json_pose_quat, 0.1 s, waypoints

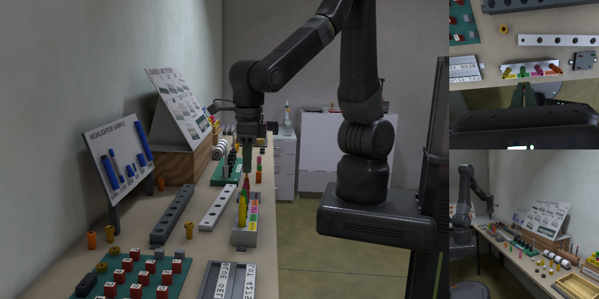R 329 275 178, 0 -1 -100, 25 -97 1, 4. Base. Camera 54 1136 437, 35 -91 -23, -93 -36 0
{"arm": {"position": [0.329, 0.275, 0.178], "rotation": [0.004, 0.992, 0.125, 0.001], "gripper": 0.004}, "base": [0.000, 0.000, 0.000]}

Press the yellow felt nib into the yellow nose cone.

{"arm": {"position": [0.322, 0.317, 0.176], "rotation": [0.000, 0.992, 0.123, 0.000], "gripper": 0.000}}
